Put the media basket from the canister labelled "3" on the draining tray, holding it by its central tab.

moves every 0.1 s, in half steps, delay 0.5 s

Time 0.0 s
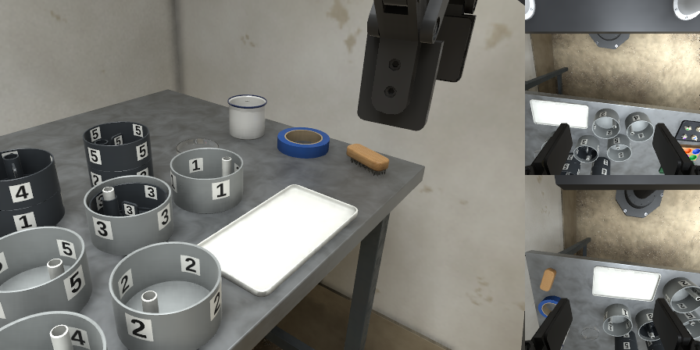C528 R546532382500600500448500414089e645499402 L522519310500600500449500414089e544478209

hold
R487504502
R468508502502498501500
R437518505
R411524506502496504488
R391532508501496505500e425472486
R384532509501494505481e415474483
R383534510501494505500e410478480
R379536508503494506486e406484478
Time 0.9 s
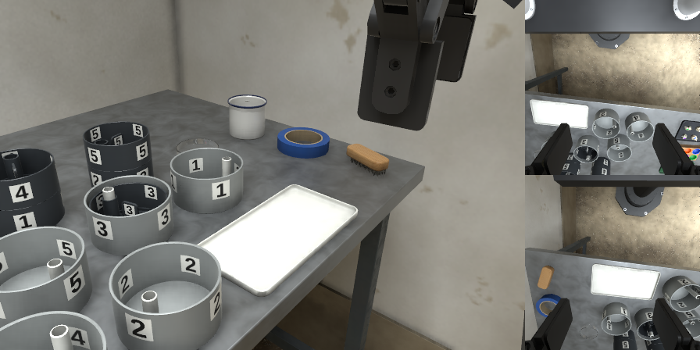C528 R541534383499600500449500414089e641496401 L522519310500600500449500414089e544478209

R379538508503496506500e406494482
R379538508503496506485e402508489
R381538509502496508500
R381540509502494508489
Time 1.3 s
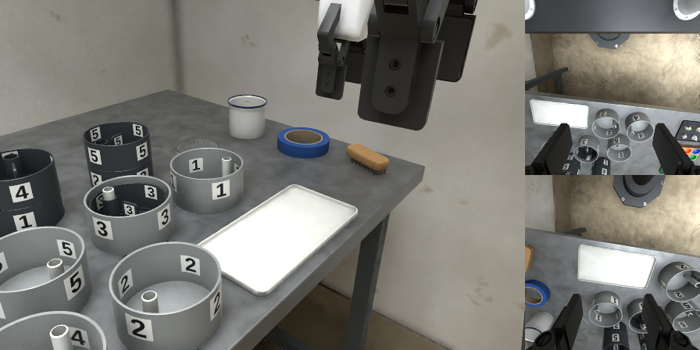C528 R519540384498600501452500412066e625491397 L522519310500600500449500414089e544478209

R383544510502494508500
R382548507503494506500
R385552507503496506500
R388558506503496506500
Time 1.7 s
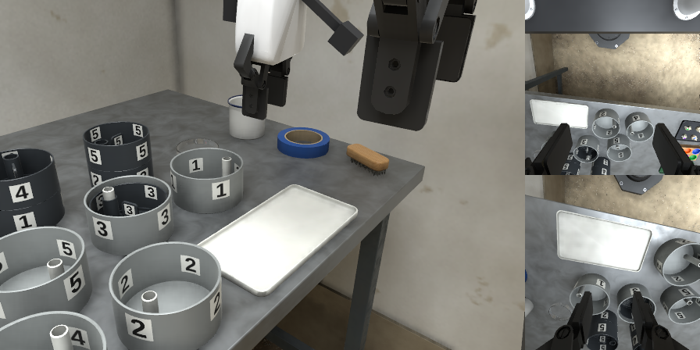C528 R496547386495600503455500411043e605492395 L522519310500600500449500414089e544478209

R396564507503496506500
R405572504503494506500
R429570503
R457558503502496504500
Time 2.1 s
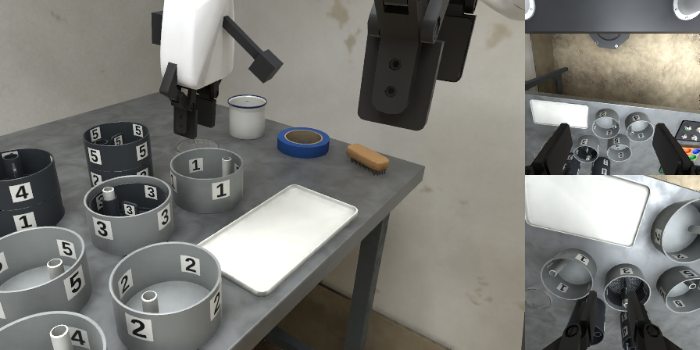C528 R473556388491600503458500409036e584503395 L522519310500600500449500414089e544478209

R480540502
hold
R498508499
hold
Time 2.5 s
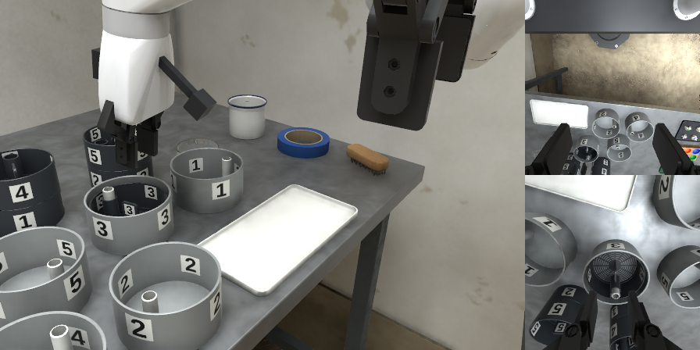C528 R455569389489599504461500408036e569516390 L521519310500600500449500414089e544478209

hold
hold
R500502500
R502518501
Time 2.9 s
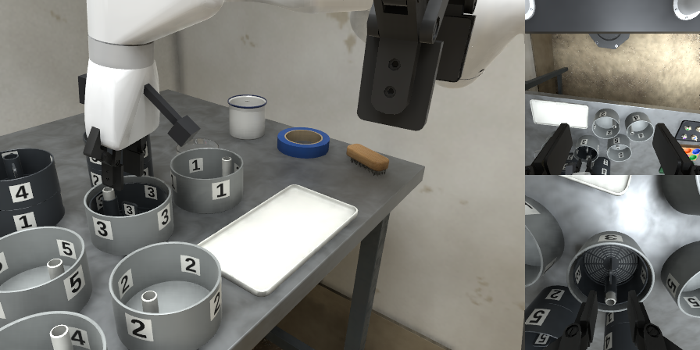C528 R453574389488599505462500407036e567519390 L521519310500600500449500414089e544478209

R503536502
R504560500
R503568499
R501564498
R501548503e500508507
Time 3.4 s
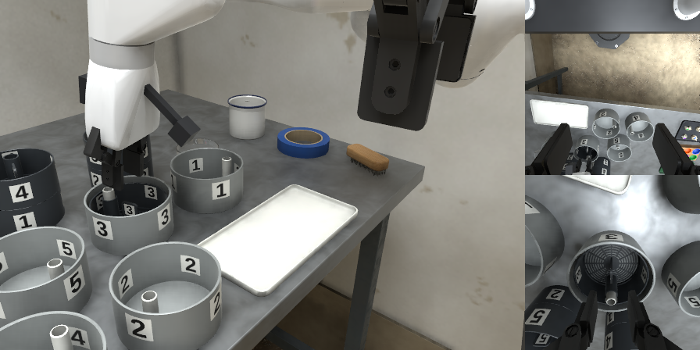C528 R453574389487599505462500408036e567519390 L522519310500600500449500414089e544478209

R498522499
R499508497
hold
R501500503500502500464
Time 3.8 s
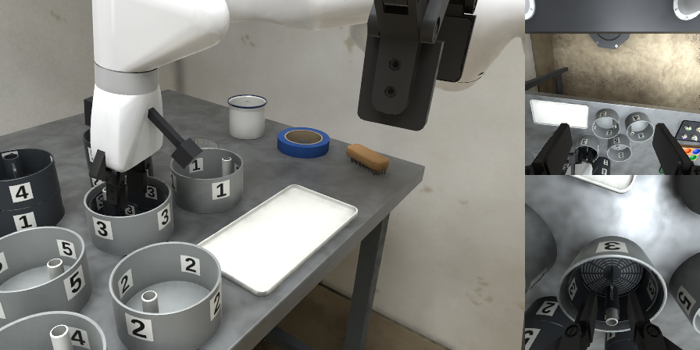C528 R453585389488599505462500407036e567522393 L521519310500600500449500414089e544478209

hold
hold
hold
hold
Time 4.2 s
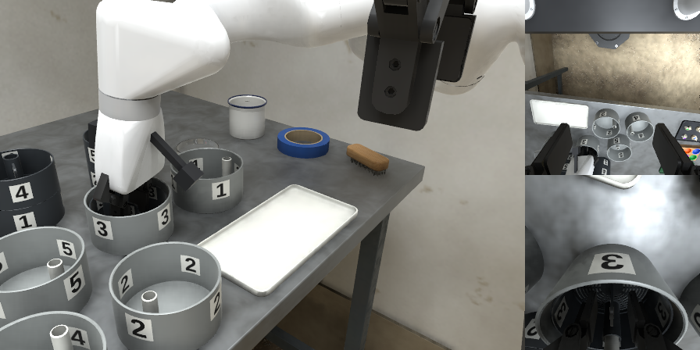C528 R453590389487599505462500407036e567522393 L521519310500600500449500414089e544478209

hold
hold
hold
R500486500
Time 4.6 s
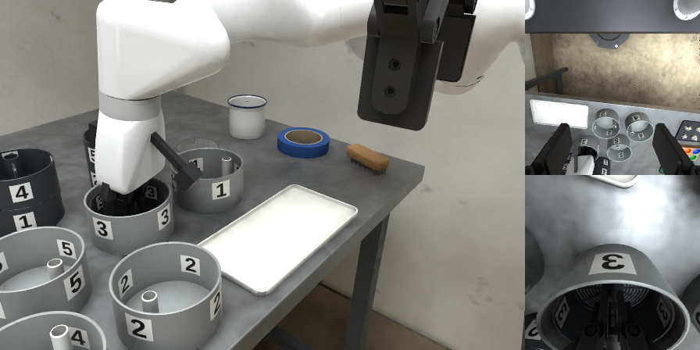C528 R453590389487599505461500408002e567522394 L521519310500600500449500414089e544478209

R500470500
R498446499
R500430500
R501418498
R507414500500500500500
R535426500
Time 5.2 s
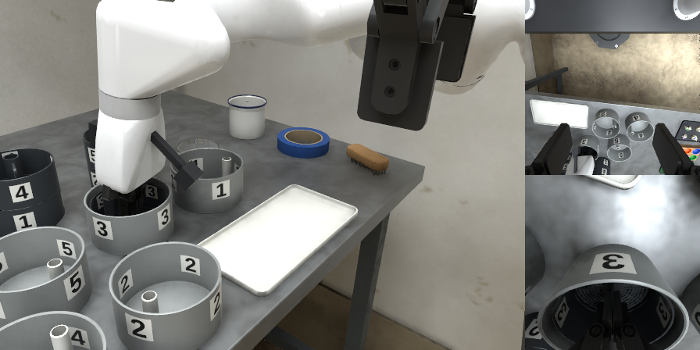C528 R453587389487599505461500408002e568521393 L521519310500600500449500414089e544478209

R569450501
R597474504500500500500e598428543
R609490499
R615500498
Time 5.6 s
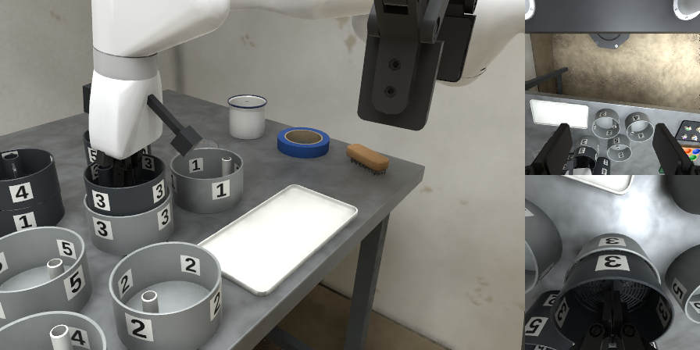C528 R454572389487599505461500408002e568517390 L521519310500600500449500414089e544478209

R617504501
R617508501
R615514498
R610530497
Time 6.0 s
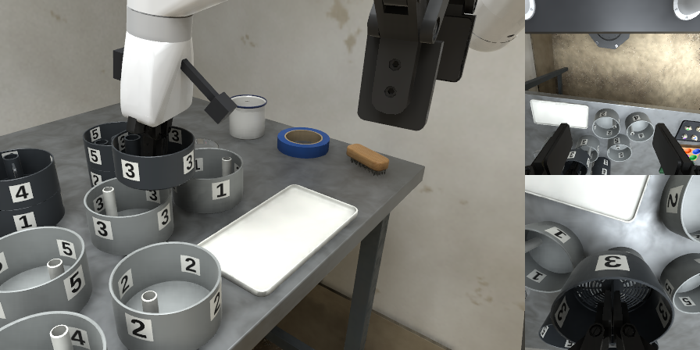C528 R470565389486599506461500408002e584505397 L521519310500600500449500414089e544478209

R602550500
R581570501
R556580500
R529570498
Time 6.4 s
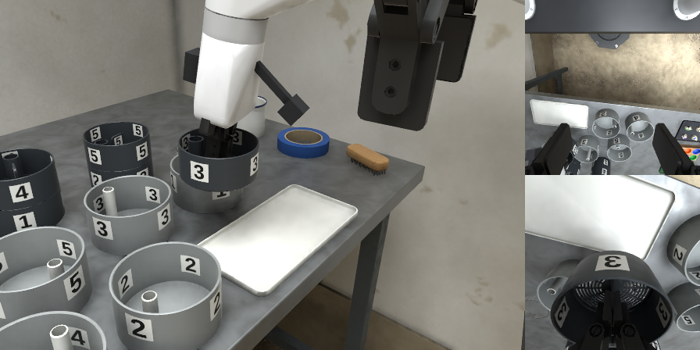C528 R492566389486599506461500408002e606495400 L522519310500600500449500414089e544478209

R513550501
R503526499
R501510498
hold
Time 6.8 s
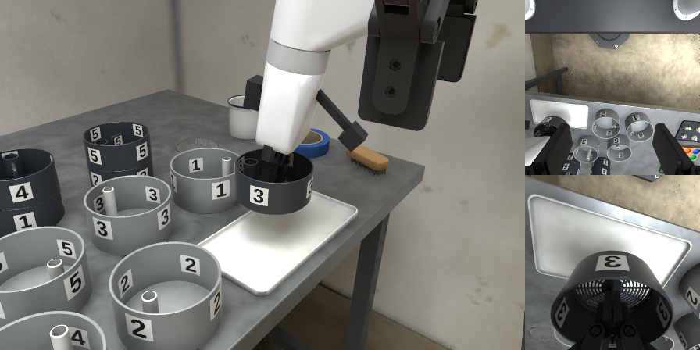C528 R508578389487599505462500408002e618494402 L522519310500600500449500414089e544478209

hold
R499518502
R499532502
R502536501
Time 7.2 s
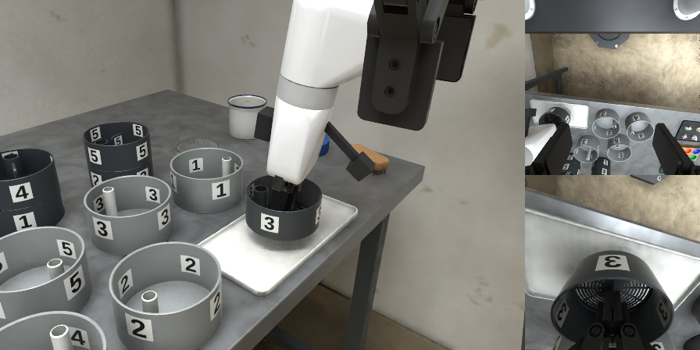C528 R509585389487599505462499408002e618495402 L522519310500600500449500414089e544478209

R500522500
hold
hold
hold
R500500500
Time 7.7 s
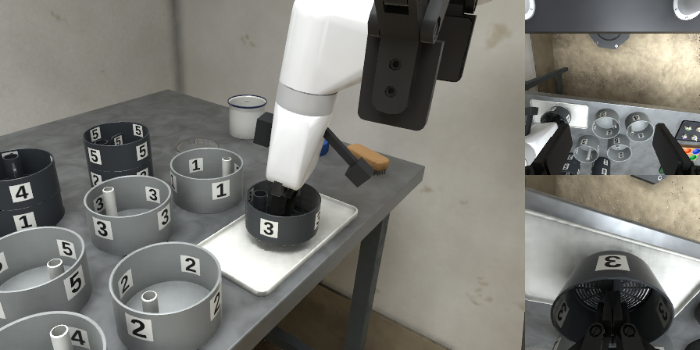C528 R509589389487599505461500408002e617496403 L521519310500600500449500414089e544478209

hold
hold
hold
R500500500500500500530
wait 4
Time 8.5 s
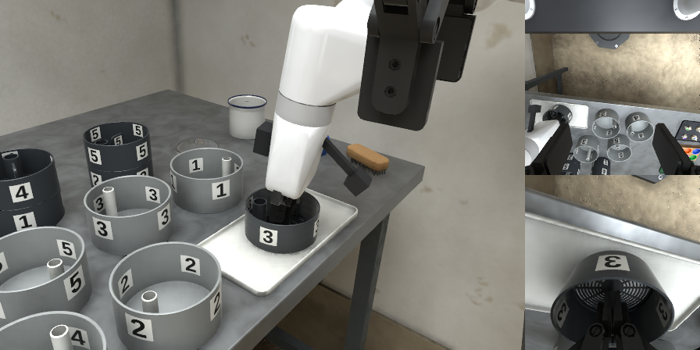C528 R509590389487599505461500408002e616496403 L521519310500600500449500414089e544478209

hold
R500492500
R502474501
R502448501
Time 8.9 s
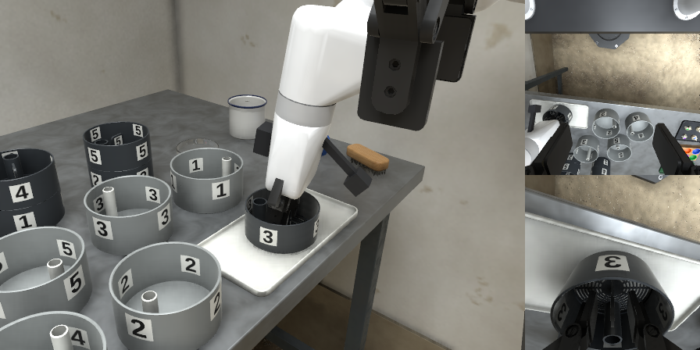C528 R509590389487599505461500408036e616496403 L522519310500600500449500414089e544478209

R502420501
R506400497500500500540
R518392492500500500540
R531402490501500498540
R534420490499500497540
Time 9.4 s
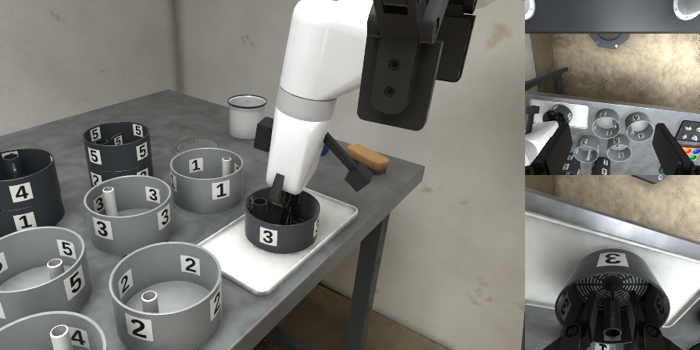C528 R509585389487599505461499408036e618495403 L521519310500600500449500414089e544478209

R530444492499500497524
R519472495
hold
hold
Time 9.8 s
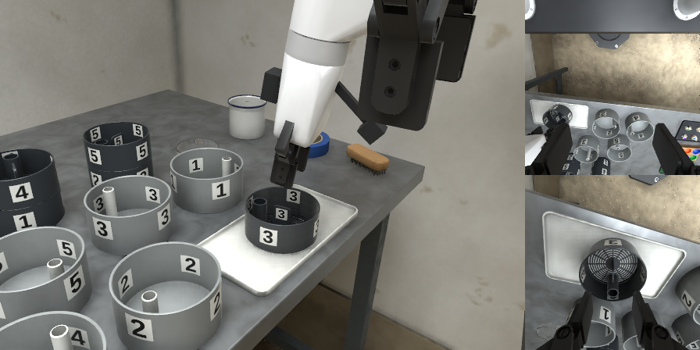C528 R513566388486599506462500408064e626493400 L522519310500600500449500414089e544478209

hold
hold
hold
hold
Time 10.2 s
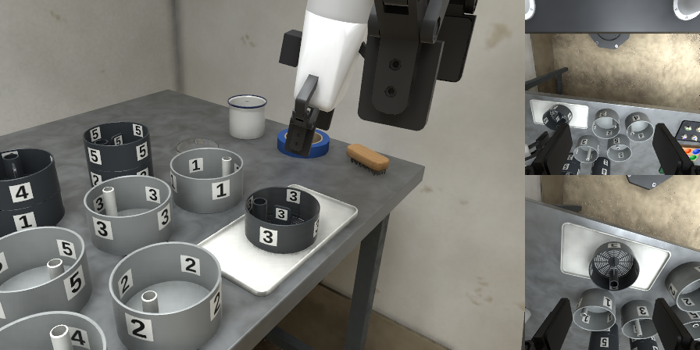C528 R517559387486599505462500408088e630493399 L521519310500600500449500414089e544478209

hold
hold
hold
hold
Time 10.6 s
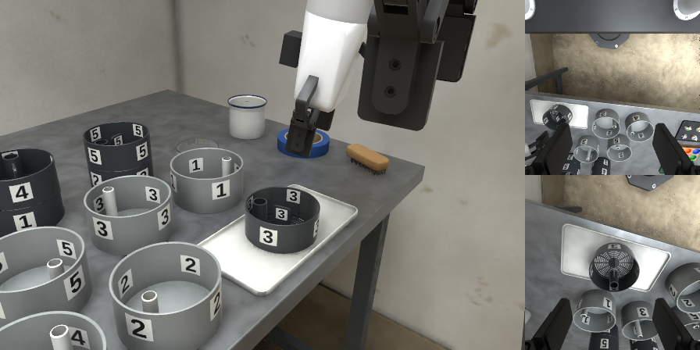C528 R517559387487599505462500408088e630493399 L522519310500600500449500414089e544478209

hold
hold
hold
hold
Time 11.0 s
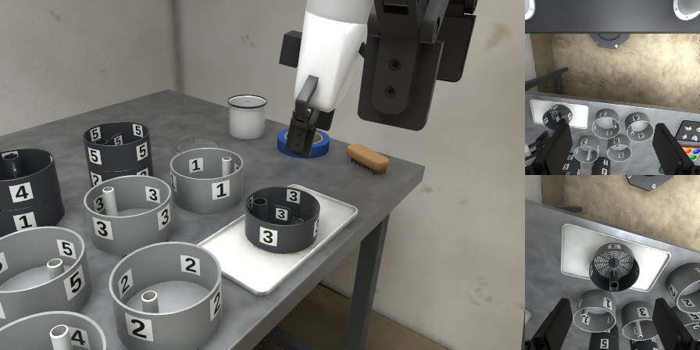C528 R517559387487599505462500408088e630493399 L522519310500600500449500414089e544478209

done
